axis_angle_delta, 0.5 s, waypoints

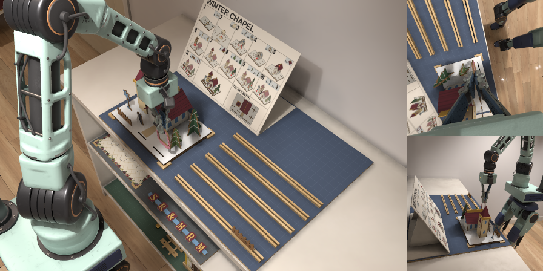R 403 148 976, 0 -1 -100, -100 0 0, 3. Base. Camera -45 -543 1914, 42 48 -77, 75 -66 0

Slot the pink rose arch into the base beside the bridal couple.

position: -1.2 9.4 -2.0; rotation: 0.82 -0.56 0.10 0.5; gripper: 0.0
base: 0.0 0.0 0.0
